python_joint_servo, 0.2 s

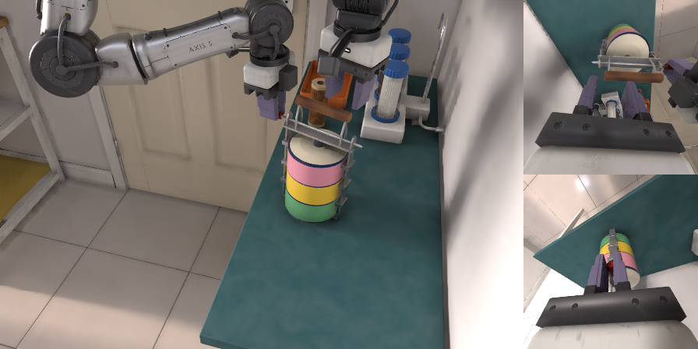R joints -7 24 -41 125 10 -100 45, 255 -131 202, 7 0 -100, -4 100 0, 12. L joints 44 -3 -73 87 41 -102 -18, 399 -125 289, 1 0 -100, -100 9 -1, 40. Torso joints 623. Base. Camera 653 -719 681, -43 60 -67, 81 59 1
right.servo_j([-0.125, 0.413, -0.711, 2.178, 0.177, -1.752, 0.783])
right.gripper.move(0.012)
left.servo_j([0.766, -0.053, -1.267, 1.511, 0.718, -1.774, -0.319])
left.gripper.move(0.040)
torso.move(0.623)
base.move(0.000, 0.000, 0.000)

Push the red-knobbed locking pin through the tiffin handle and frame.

right.servo_j([-0.108, 0.417, -0.719, 2.171, 0.189, -1.751, 0.792])
right.gripper.move(0.000)
